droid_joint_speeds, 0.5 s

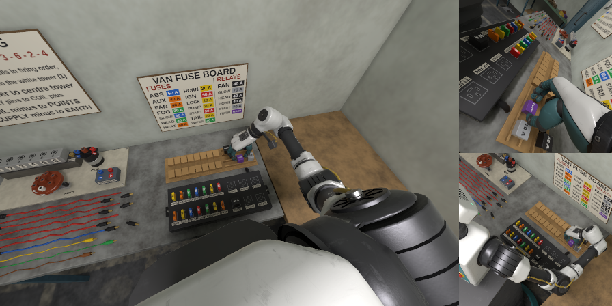R joints 18 29 66 -115 87 89, 440 -265 54, 0 0 -100, 20 98 0, 35, tips 15 22 124, 24 72 126, 7 72 126, -10 40 66, -21 39 59. Torso joints 448. Base. Head -25 55. Camera 57 -35 720, 52 -24 -82, -42 -91 0

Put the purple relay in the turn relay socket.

[0.01, -0.01, -0.04, -0.01, -0.01, -0.03, 0.71, 0.000, 0.008, 0.002, 0.000, -0.013, 0.000, 0.000, -0.012, 0.000, 0.000, 0.000, 0.000, 0.000, 0.000, 0.000, 0.000, 0.000, 0.000, 0.000, 0.00, 0.00]
